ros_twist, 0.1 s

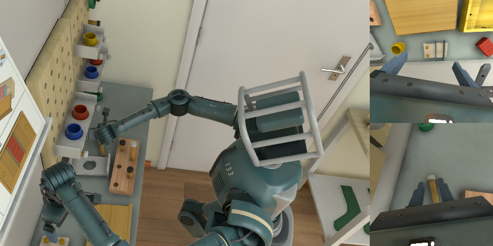R 638 -139 59, 38 -57 -72, -83 -56 0, 34. L 511 328 243, 0 0 -100, 0 100 0, 110. Base. Camera 228 693 1133, 6 -69 -72, -94 -28 18

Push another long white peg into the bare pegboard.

right_twist: {linear: {x: -0.002, y: 0.001, z: -0.047}, angular: {x: 0.01, y: -0.04, z: 0.04}}
right_gripper: {position: 0.034}
left_twist: {linear: {x: 0.000, y: 0.000, z: 0.000}, angular: {x: 0.00, y: 0.00, z: 0.00}}
left_gripper: {position: 0.110}
cmd_vel: {linear: {x: 0.000, y: 0.000}, angular: {z: 0.00}}
